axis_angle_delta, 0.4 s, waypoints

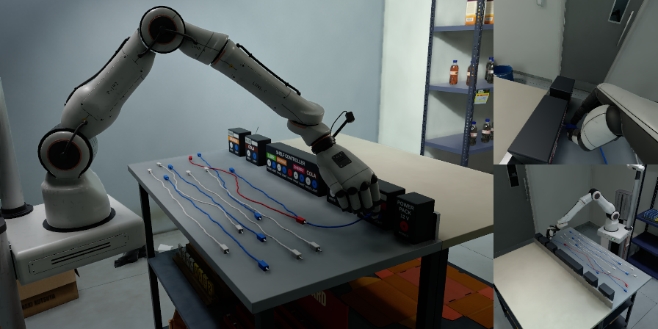R 661 -414 52, 38 -8 -92, -30 -95 -4, 0, tips 21 52 176, 23 82 178, 10 63 92, -14 60 82, -31 58 74. Base. Camera -206 -1062 492, 57 77 -28, 80 -61 -4

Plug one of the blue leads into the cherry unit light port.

position: 0.3 0.0 0.0; rotation: -0.46 -0.77 0.44 0.1; thumb: 0.2 0.7 -0.2; index: 0.1 -0.7 -0.3; middle: 0.0 0.0 -0.1; ring: -0.1 0.1 -0.1; little: 0.0 0.0 0.0
base: 0.0 0.0 0.0
